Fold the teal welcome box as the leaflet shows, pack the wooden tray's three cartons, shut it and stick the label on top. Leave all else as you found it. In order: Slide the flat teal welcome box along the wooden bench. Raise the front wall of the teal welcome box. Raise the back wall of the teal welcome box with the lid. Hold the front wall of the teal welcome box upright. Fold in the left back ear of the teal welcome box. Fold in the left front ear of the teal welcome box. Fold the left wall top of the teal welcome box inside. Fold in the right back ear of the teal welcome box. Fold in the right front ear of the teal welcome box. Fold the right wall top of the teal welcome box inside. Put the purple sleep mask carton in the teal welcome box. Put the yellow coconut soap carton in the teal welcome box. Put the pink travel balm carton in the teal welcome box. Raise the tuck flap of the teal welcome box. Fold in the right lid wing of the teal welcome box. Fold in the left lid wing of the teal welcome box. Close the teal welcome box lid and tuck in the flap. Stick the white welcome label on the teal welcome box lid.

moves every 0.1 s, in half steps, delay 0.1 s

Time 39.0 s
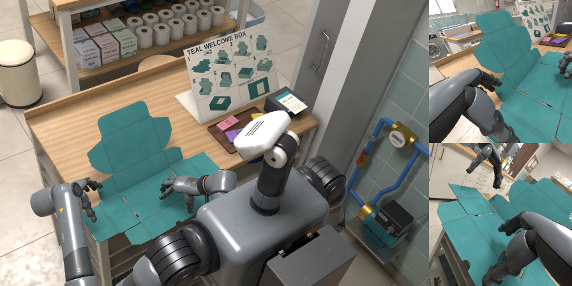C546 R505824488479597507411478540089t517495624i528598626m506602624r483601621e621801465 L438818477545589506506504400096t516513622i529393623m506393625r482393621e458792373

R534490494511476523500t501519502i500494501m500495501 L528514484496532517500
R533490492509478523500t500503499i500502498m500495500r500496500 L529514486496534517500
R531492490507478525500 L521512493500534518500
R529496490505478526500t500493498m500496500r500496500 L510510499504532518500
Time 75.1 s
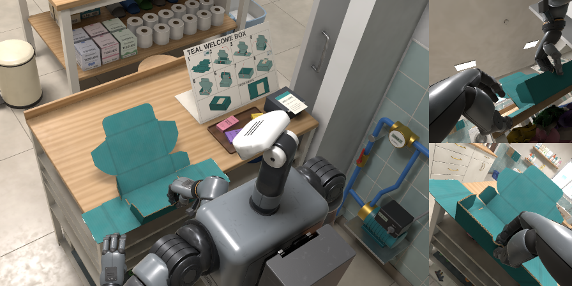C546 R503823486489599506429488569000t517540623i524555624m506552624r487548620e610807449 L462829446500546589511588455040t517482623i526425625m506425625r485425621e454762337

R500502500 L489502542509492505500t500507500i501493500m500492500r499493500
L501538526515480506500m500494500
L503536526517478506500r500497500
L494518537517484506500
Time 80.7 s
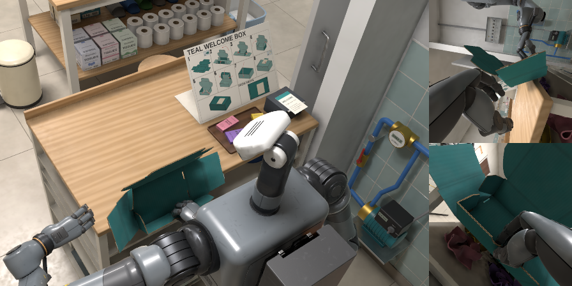C546 R505839484457575550440435546000t517540623i524555624m506552624r487547619e628800447 L429812460508559581415547475045t517484624i526422625m506423625r485422621e437745355

L491454558471500510500
L495476529
hold
L500500498500500500500
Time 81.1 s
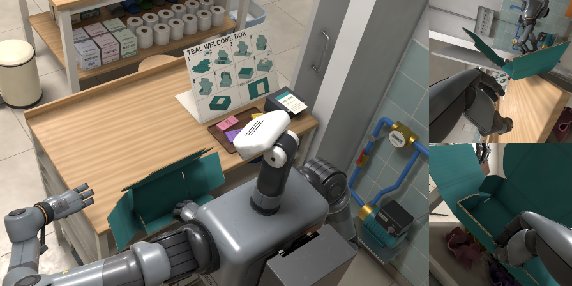C546 R505839484457575550440435547000t517540623i524555624m506552624r487547619e628800447 L428805469505571570413538468045t517484624i526422625m506423625r485422621e434739360

hold
hold
L498502502
L503500506498502500500t500497500i500503500m500503500r500503500
L530492529488510499500t500495500m500501500
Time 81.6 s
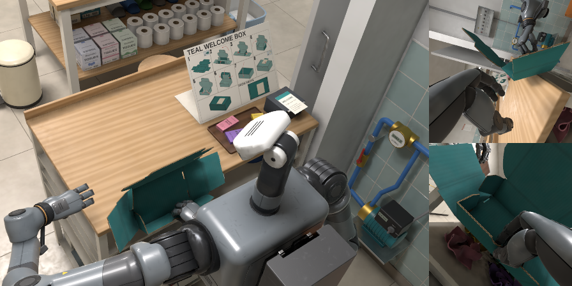C546 R505839484457575550440435547000t517540623i524555624m506552624r487547619e628800447 L428805469505571570413537468045t517484624i526422625m506423625r485422621e434739360

L559484555480518500500t501486498i499508499m500504499r500504500
L575482567476520501500t500497500i500503500m500503500
Rt504535481r500499500 L580486565478516503500t500493499i500506499m500504500r500502500
L582488558486510502500t499504501i500499500m500501500
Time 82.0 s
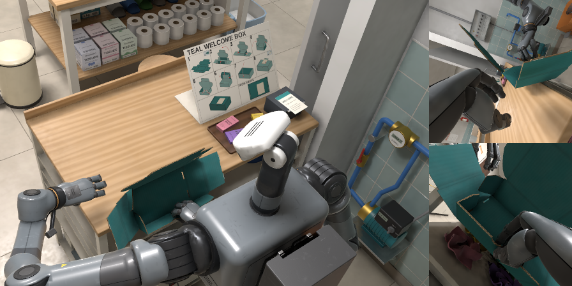C546 R505839484457575550440435547000t517540623i524555624m506552624r487547619e628800447 L438803478511579560410534472031t517475623i526429624m506426624r485426621e431740369

L581492551492506501500
L578494547
L576498543
L576500541
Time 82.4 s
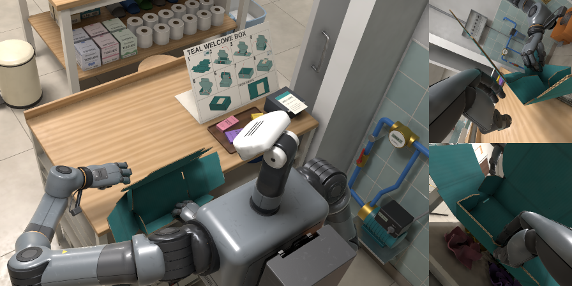C546 R505839484457575550440435547000t517540623i524555624m506552624r487548620e628800447 L456801489513584553408531475034t516478624i526428624m506427624r485427621e429742379

L575502537
L570502528
L564506512502502502500
L546510496503502506500
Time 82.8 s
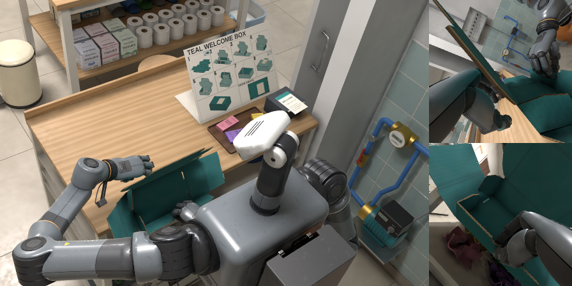C546 R505839484457575550440435547000t517540623i524555624m506552624r487548620e628800447 L472802497513584553408531474035t516479624i526428624m506427624r485427621e429745387

L528514484505504509500
L518516480505504511500
L514516482505504509500
L510516485505504509500
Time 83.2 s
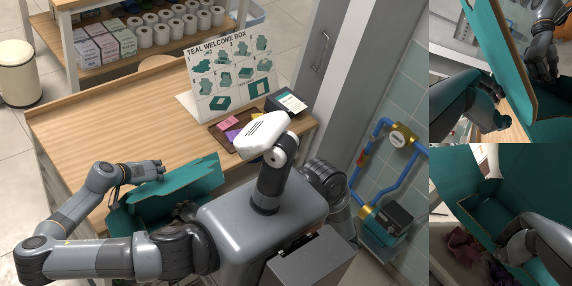C546 R505839484457575550440435547000t517540623i524555624m506552624r487548620e628800447 L479804495509583555406526477035t516479624i526428624m506427624r485427621e429745386

L508516487505504509500
L505508495i500498501
L500498502
L495492507i500496501
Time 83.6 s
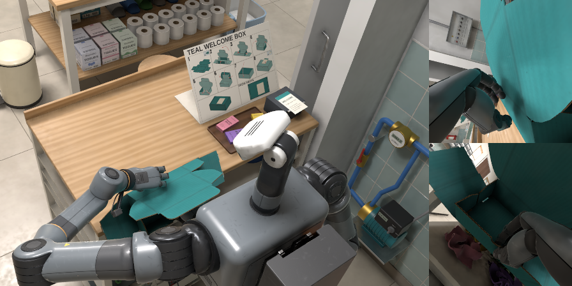C546 R505840484458575550440435546000t517540623i524555624m506552624r487548620e628800447 L481807493505581558404521480034t516479624i526430624m506427624r485427621e429745385

L491490507
L483486506i500499500
L474484501i500501500e497480494
L458486489e499482478
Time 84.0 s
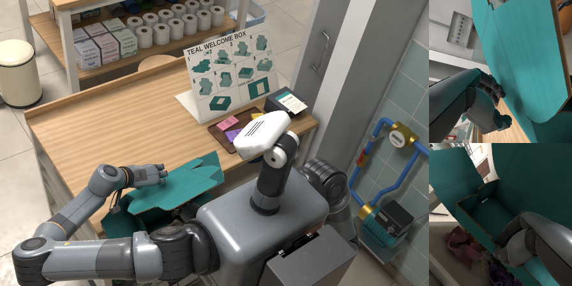C546 R505839484458575550440435546000t517540623i524555624m506552624r487548620e628800447 L479804494506581558404521480036t516479624i526426625m506427624r485427621e429744385

L443490477e501484462
L425496463502496500500
L414502454504494501500
L407506449506494501500
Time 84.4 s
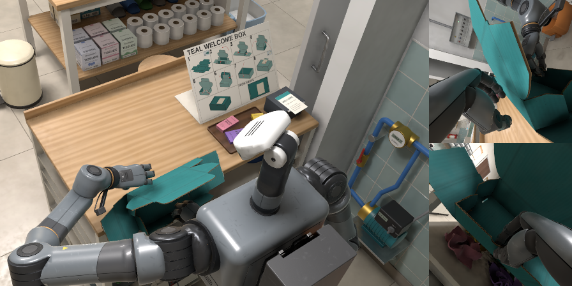C546 R505839484458575550440435547000t517540623i524555624m506552624r487548620e628800447 L468802489505581558404521480035t516479624i526427625m506427624r485427621e429740378

L405508447510492503500t500501500i500499500m500499501r500499500
L406510443514492502500
L410510437516494502500t500502500i500498500m500498500r500498500
L409510433518494502500t501505500i500496500m500496500r500496500
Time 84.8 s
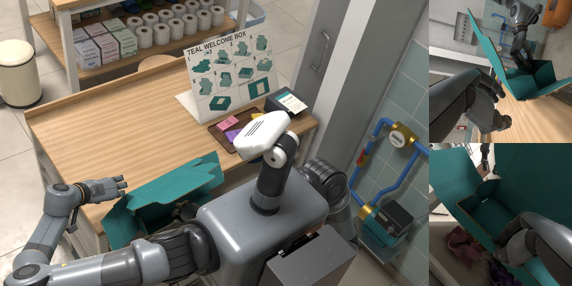C546 R505839484458575550440435547000t517540623i524555624m506552624r487548620e628800447 L448803477501576565405521476036t516479624i526427625m506426625r485426621e432737364

L417516432521492504500
L455536433527490507500
L496558434531488510500t500501500e521490461
L518570433534488512500
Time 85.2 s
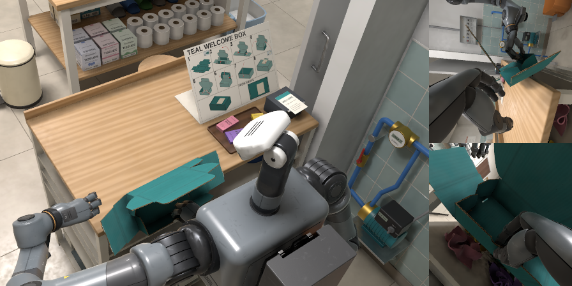C546 R505839484458575550440435547000t517540623i524555624m506552624r487548620e628800447 L432806462495565576406522475044t517484624i526423625m506423625r485423621e437733353

L519566439532488512500
L510542463521492507500
L503516488
hold
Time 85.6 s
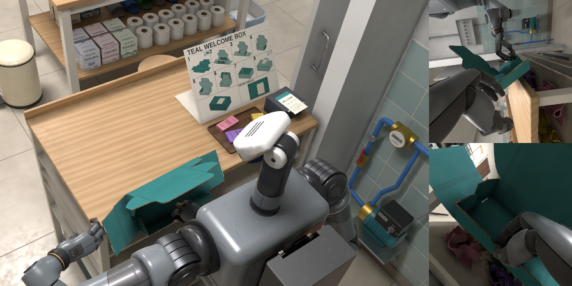C546 R505839484458575550440435546000t517540623i524555624m506552624r487548620e628801447 L435818450485547587406521473045t517484624i526423625m506422625r485422621e441735347

hold
hold
hold
L498500502
L497500504
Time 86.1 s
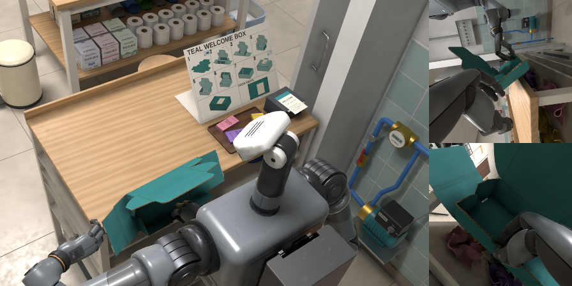C546 R505839484458575550440435546000t517540623i524555624m506552624r487548620e628801446 L435818450485547587406520473045t517484624i526423625m506422625r485422621e441736347

hold
hold
L500502502
hold
L512506503500498500500
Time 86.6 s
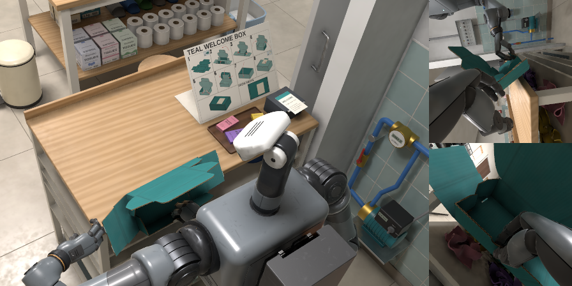C546 R505839484458575550440435546000t517540623i524555624m506552624r487548620e628801446 L435818450485547587406520473045t517484624i526423625m506422625r485422621e440736347

L537516506502496500500
L556522509504494498500
L562516511504492498500
L565502508502492500500
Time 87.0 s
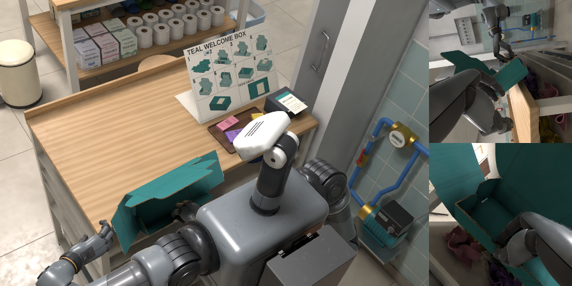C546 R505839484458575550440435546000t517540623i524555624m506552624r487548620e628801447 L443822452482545588407522470045t517484624i526423625m506422625r485422621e441739346

L567488508500494502500
L568480510498496502500
L568476512498496502500
L564480516
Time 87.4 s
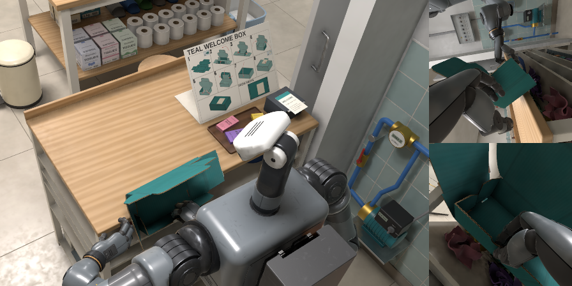C546 R505839484458575550440435546000t517540623i524555624m506552624r487548620e628801447 L458819453478545587408521466045t517484624i526423625m506423625r485422621e444739342

L559486525502502498500
L552490532502506498500m500500499
L549494534
L545498537500500500500
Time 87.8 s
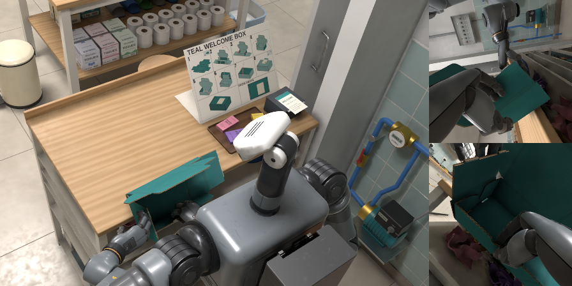C546 R505839484458575550440435546000t517540623i524555624m506552624r487548620e628801447 L469817458479544587408521467045t517484624i526423625m506423625r485422621e446744340

L541500539498496500500m500498500
L531504539496494502500
L519510540497490504500i500495500m500499501
L505516540497488506500i501494500
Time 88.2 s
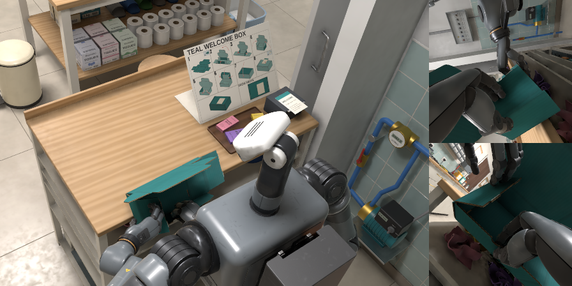C546 R505839484458575550440435546000t517540623i524555624m506552624r487548620e628801447 L478817466476546586409519464043t517484624i526427625m506422624r485422621e452759338

L492518537495486507500i501493500
L486520534493486507500
L482522534493484507500i501494501e576578513
L480524533493484507500e575570519
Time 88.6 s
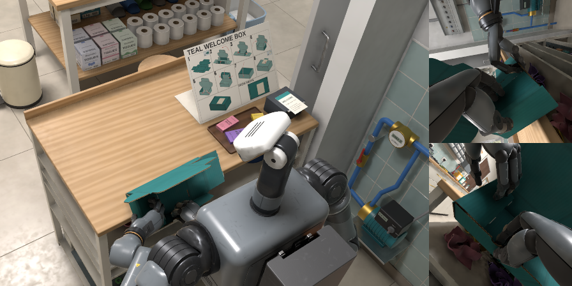C546 R505839484458575550440435546000t517540623i524555624m506552624r487548620e628801447 L477821473466547581412514455046t517484624i526421624m506423624r485422621e465777338

L478526531493484507500i500501500e565560522
L474528531493486507500i500503500e554550528
L466534532493486507500i500504500
L463538529t500499500i500501500m500499501r500502500
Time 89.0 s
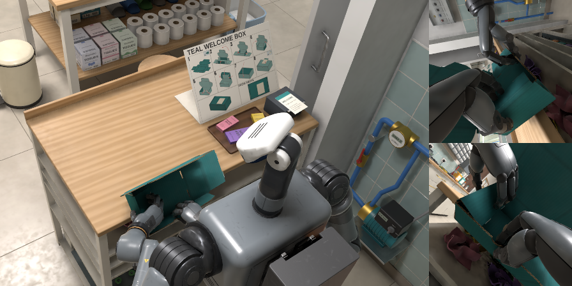C546 R506838483457575551440434546000t517540623i524555624m506552624r487548620e628800446 L476822477458547577415510448049t517484624i527417625m506421624r485422621e478789342

L464538521492496503500t500493499i500506500m500501501
L466538516492500503500r500502500
Rt504535480m500491496r500499500 L465536512492500503500
Rt506537479i498480490m500490495r500497499 L465536510492500503500m500503501
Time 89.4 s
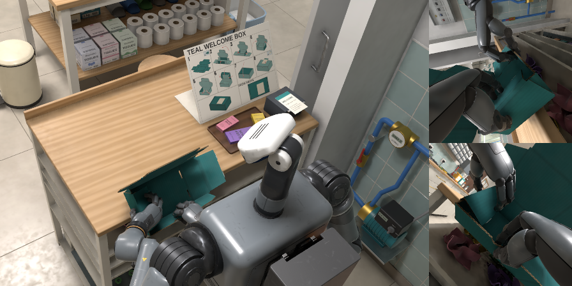C546 R506837483457575551440434546000t517540623i524555624m506552624r487548620e628800446 L474823478459546579415511449047t517479623i527413624m506419623r485424621e476789344

L467536510492498503500
R486516518 L467534510492498503500
L465534508492498503500
L465534508492498503500
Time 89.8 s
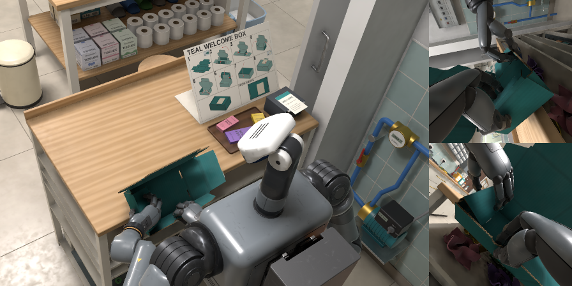C546 R506837483457575551440434546000t517540623i524555624m506552624r487548620e628800446 L474823478462546580414514452047t517478623i527412625m506417623r485424621e470785343

L465534508492498503500
L467532508490498503500
L467532508490498503500
L467532508
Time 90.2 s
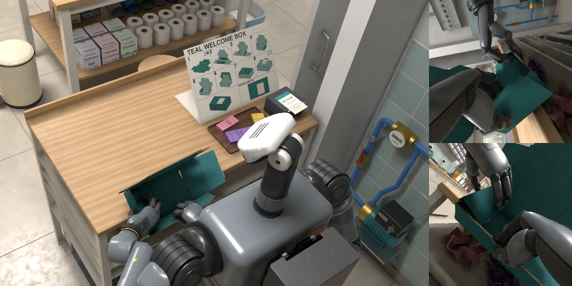C546 R506838483457575551440434546000t517540623i524555624m506552624r487548620e628800446 L473823477465545582413515454048t517477623i527410624m506414623r485424621e465782344

hold
L469532508491496505500r500501500
L469532510
hold
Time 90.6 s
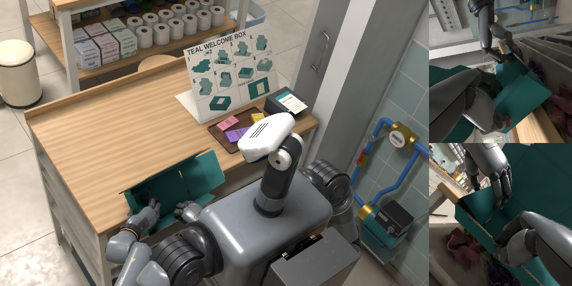C546 R506838483457575551440434546000t517540623i524555624m506552624r487548620e628800446 L473823477466545582412515455049t517477623i528410624m506414623r485424621e462780344

hold
hold
L475530511494502501500
L475532509496510499500
L479530509498514496500
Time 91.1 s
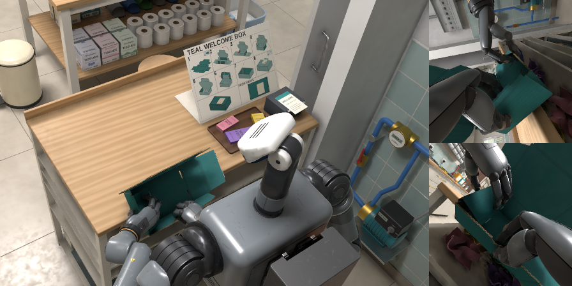C546 R506838483457575550440434546000t517540623i524555624m506552624r487548620e628800446 L473823477467545583412516456048t517477623i527411625m506414623r485424621e460778345

R490512513 L472528505498510496500
L470526504496504499500
hold
Lr500501500
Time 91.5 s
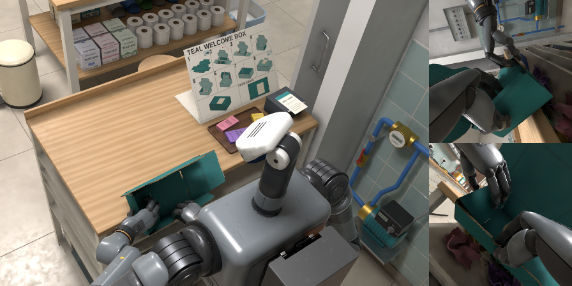C546 R506838483457575550440435546000t517540623i524555624m506552624r487548620e628800446 L472824477477543587409521466047t517477623i527412625m506415624r485423621e445766352

hold
L474524505
hold
L474522505492498503500
R491514511502500502500 L480522500496504502500t500502501i499509500m500506500r500499500
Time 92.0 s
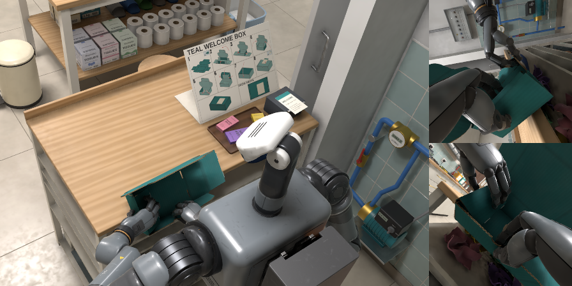C546 R506838483457575550440435546000t517540623i524555624m506552624r487548620e628800446 L472824477478543588408521466047t517477623i527412625m506415624r485423621e445765352

R491516511506500503500 L487520496502510502500t500508501i499506500m500504500r500496500e469464528
R491516511506500503500 L491516493504512500500t500511501i500505500m500502500r499494500
R493512509506500503500 L495510491504514500500t500510500
R495510507507500505500 L499504488506516501500i500505500r500497500
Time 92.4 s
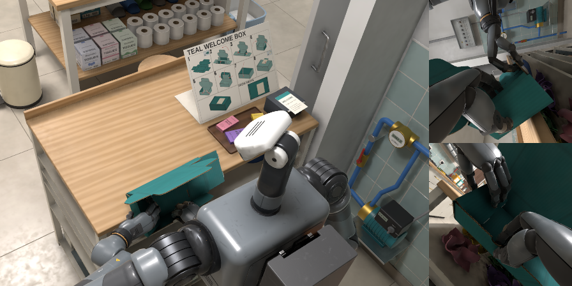C546 R505840484455572554442431543000t517540623i524555624m506552624r487548620e627800449 L473825476485539591406523475055t517485624i527414625m506415624r484418621e439759357

R497508506507500505500 L503500488508516501500i500505500m500503500
R497508506507500505500 L506500485510518499500i500504500
R497508506507500505500 L508500485510518499500t500501500i500502500m500499500r500499500
R497508506507500505500 L510500485508518501500t500501500
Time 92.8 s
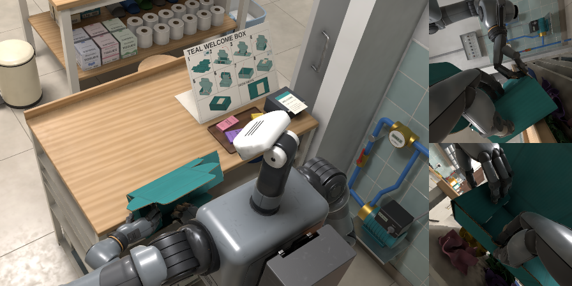C546 R505841484453567557444427540000t517540623i524555624m506552624r487548620e626801452 L475824474496534594404524487056t517489623i527417625m506417625r484416621e437755361

R497508506507500505500 L510500487508518501500t500502500i500499500m500497500r500498500
R497508506507500505500 L512500486508518501500t500503500i500497500
R497506506507500505500 L512500486508518501500i500497500
L507500493506512499500i500497500
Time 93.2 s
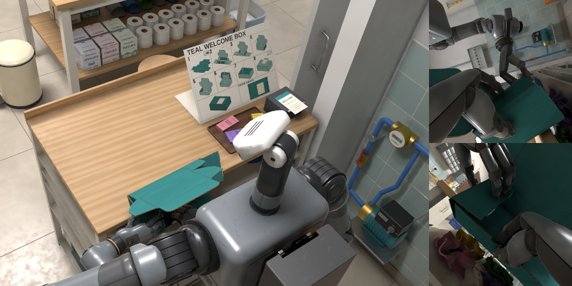C546 R504842485450561561448422535000t517540623i524555624m506552624r487548620e625801455 L478824470509527596403524503062t517494623i527416625m506415625r484414621e435754363

hold
Lt500497500
R499502504 L500502500
L500502500500500498500t500498500i500502500m500502500r500502500
L498502496503504488500t501491500i500504500r501506500
